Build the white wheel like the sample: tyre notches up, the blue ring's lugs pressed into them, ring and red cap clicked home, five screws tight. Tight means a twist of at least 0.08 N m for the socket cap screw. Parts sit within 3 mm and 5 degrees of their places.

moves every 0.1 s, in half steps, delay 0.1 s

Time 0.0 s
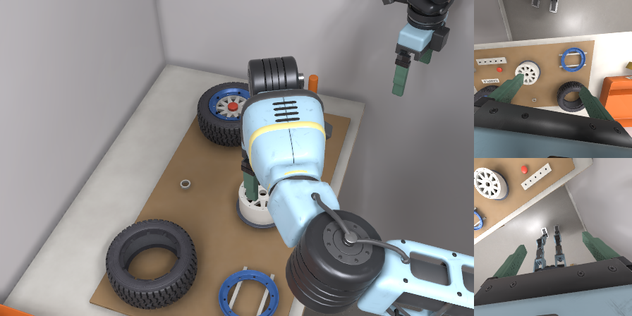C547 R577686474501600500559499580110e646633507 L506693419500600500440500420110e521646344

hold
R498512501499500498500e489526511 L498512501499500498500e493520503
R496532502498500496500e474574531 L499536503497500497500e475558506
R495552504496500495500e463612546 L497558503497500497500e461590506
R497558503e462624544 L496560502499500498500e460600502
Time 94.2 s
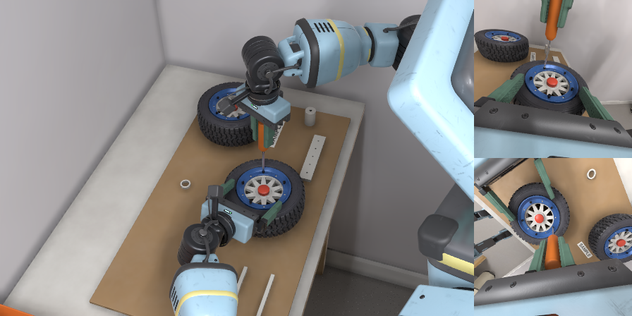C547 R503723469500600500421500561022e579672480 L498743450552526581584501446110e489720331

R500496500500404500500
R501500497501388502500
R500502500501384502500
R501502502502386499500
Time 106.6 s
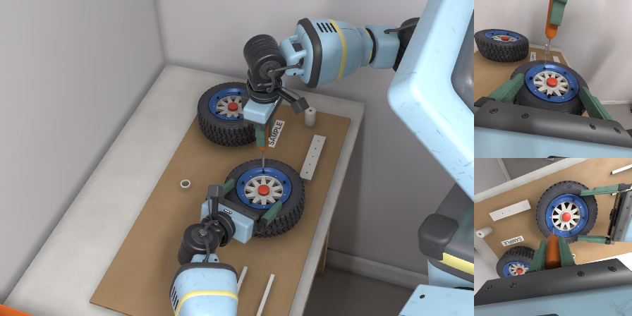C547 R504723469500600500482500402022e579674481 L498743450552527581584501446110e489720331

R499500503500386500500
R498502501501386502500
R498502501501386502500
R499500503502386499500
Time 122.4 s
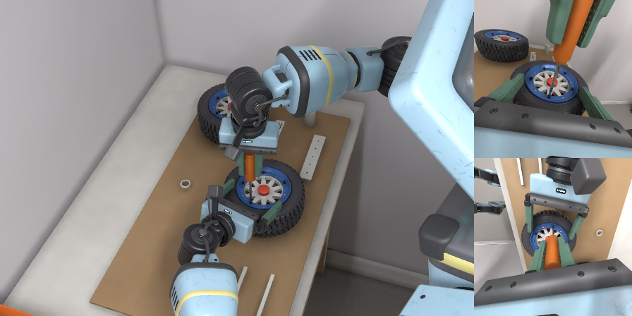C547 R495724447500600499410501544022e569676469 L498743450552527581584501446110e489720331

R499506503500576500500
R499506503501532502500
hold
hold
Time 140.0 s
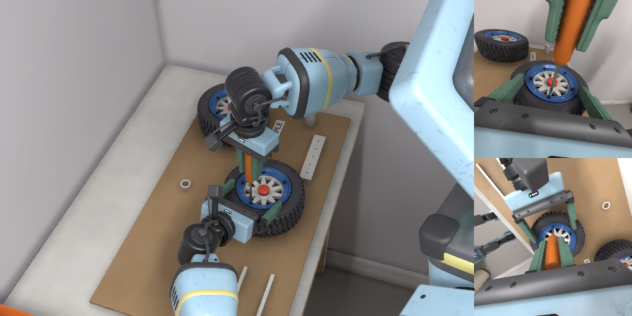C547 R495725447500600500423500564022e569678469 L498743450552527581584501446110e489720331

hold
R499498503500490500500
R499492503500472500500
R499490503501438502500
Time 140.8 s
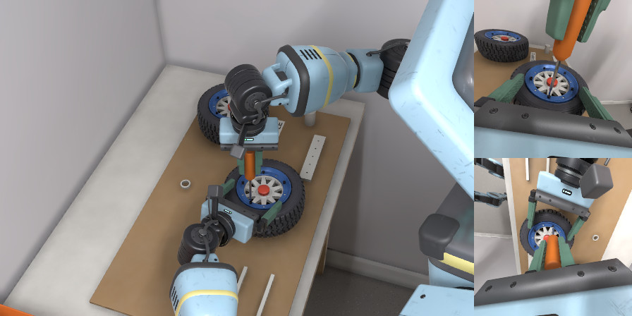C547 R496723447500600500402500480022e569676469 L498743450552527581584501446110e489720331

R498500501501386502500
R498500501501384502500
R500500500503384501500
R500500500502384499500
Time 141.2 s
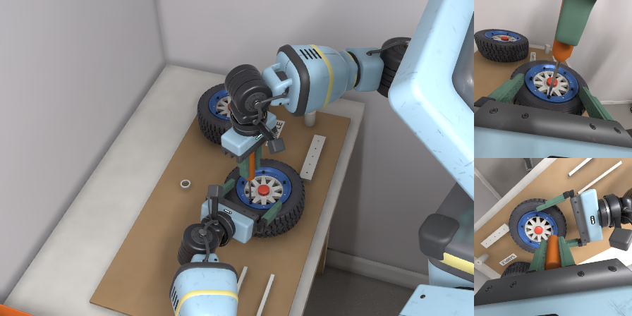C547 R496723447500600500464500407022e569676469 L498743450552527581584501446110e489720331

R498500501500386500500
R499502503500386500500
R501502502500384500500
R500502500500384500500
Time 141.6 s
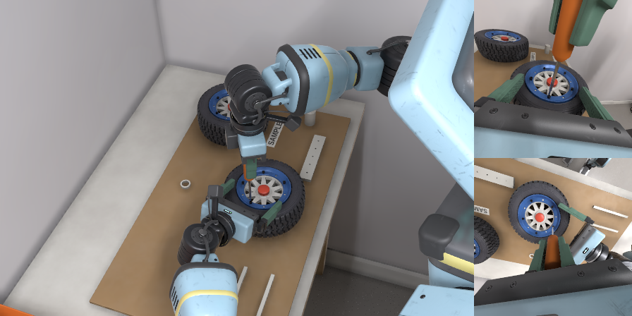C547 R496723447500600500548500412022e569675469 L498743450552527581584501446110e489720331

R498500501500384500500
R499500503500386500500
R498500501501386502500
R498502501501386502500
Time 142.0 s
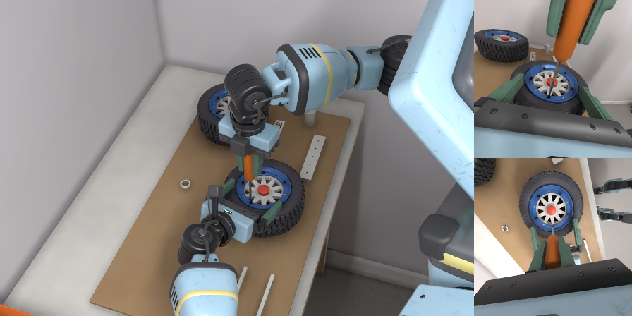C547 R496723447500600500595500470022e569675469 L498743450552527581584501446110e489720331

R500500500500384500500
R500500500500386500500
R498500501500386500500
R498502501502384499500
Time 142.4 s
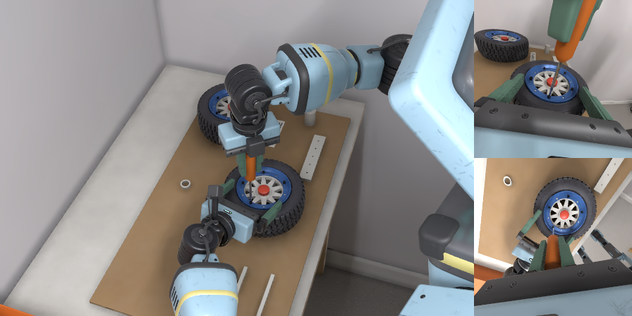C547 R495723447500600499577500563022e569674469 L498743450552527581584501446110e489720331

R498502501503386501500
R498500501501386502500
R501500502500394500500
R500508500500434500500
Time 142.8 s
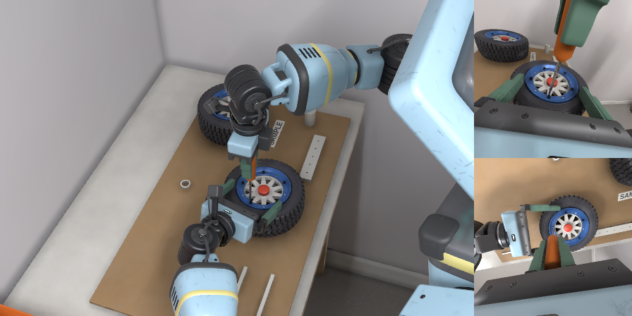C547 R495723447500600500514500599022e569674469 L498743450552527581584501446110e489720331

R498516501500484500500
R498512501500544500500
R499508503500590500500
R499506503500610500500
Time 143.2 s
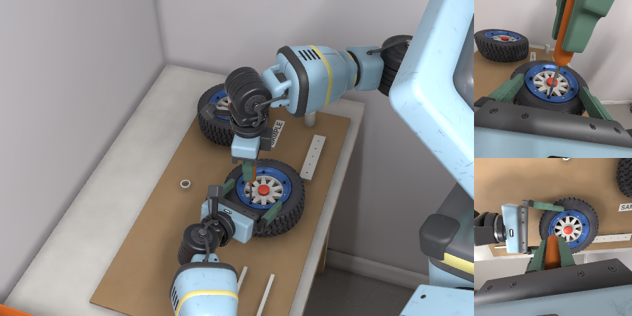C547 R495725447500600500538500593022e569675469 L498743450552527581584501446110e489720331

R499506503499612498500
R499506503499614498500
R501506502500614500500
R500506500500612500500
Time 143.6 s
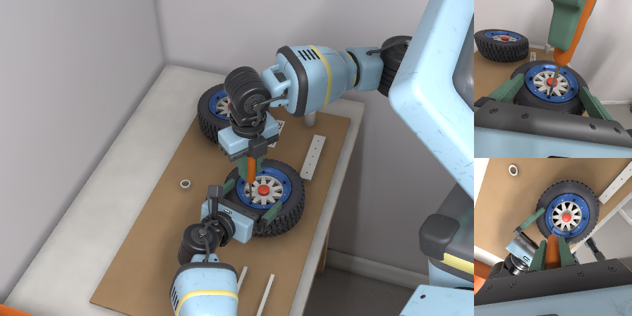C547 R496725447500600500595500533022e569675469 L498743450552526581584501446110e489720331

R498506501500612500500
R498506501499614498500
R499506503500616500500
R500506500500612500500
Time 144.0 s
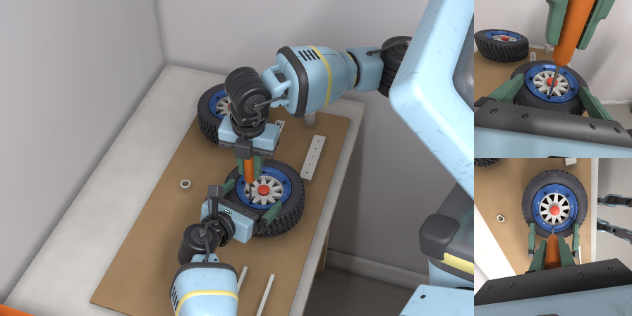C547 R496725447500600500587500450022e569675469 L498743450552526581584501446110e489720331

R498506501500612500500
R498506501500614500500
R498506501500614500500
R499506503500614500500
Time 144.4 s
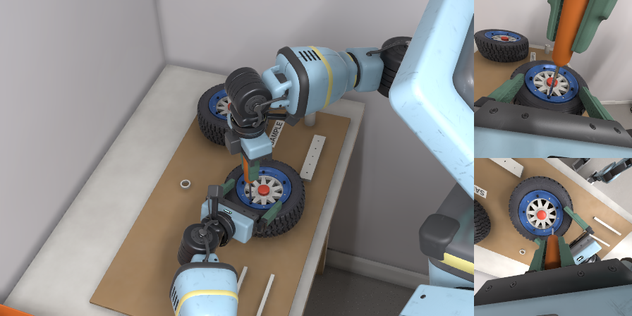C547 R496725447500600500520500402022e569676469 L498743450552526581584501446110e489720331

R499506503500614500500
R498506501500614500500
R498506501500612500500
R498506501500614500500e498514501
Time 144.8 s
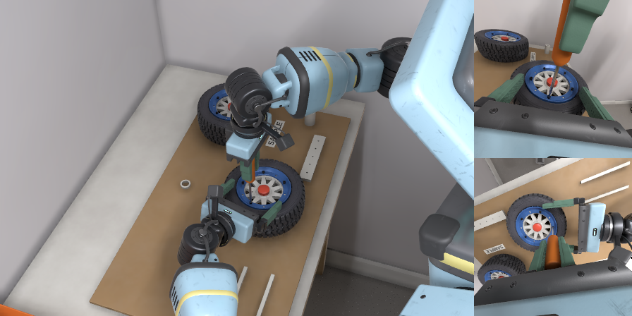C547 R496725447500600500439500420022e569676469 L498743450552526581584501446110e489720331

R499506503500616500500
R499506503500618500500
R497506503499616498500
R497506503499614498500
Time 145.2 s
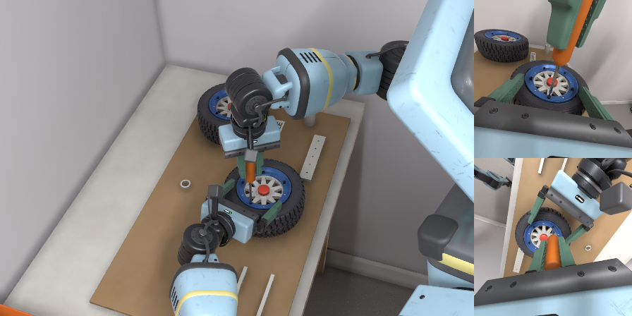C547 R496725447500600499400500495022e569678469 L498743450552526581584501446110e489720331

R499506503500616500500
R499506503500610500500
R499506503500570500500
hold
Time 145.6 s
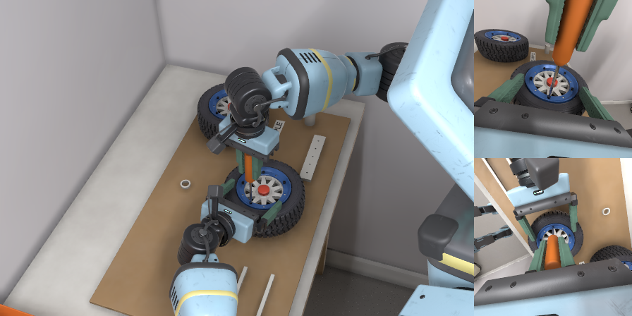C547 R495725447500600499422500562022e569679469 L498743450552527581584501446110e489720331

hold
R499506503500502500500
hold
R498504501502500499500
